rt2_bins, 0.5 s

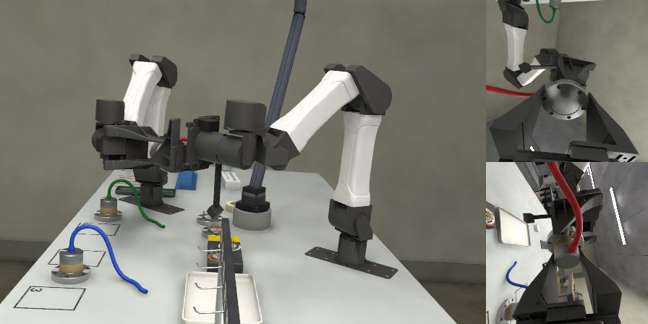R 328 -37 224, 35 94 4, -5 -2 100, 41. L 333 -7 216, -7 -100 1, 100 -7 -1, 75. Camera 1120 664 424, -83 -52 -19, -54 84 8

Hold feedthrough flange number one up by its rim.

0 129 128 128 128 128 127 148 128 128 129 127 126 127 54
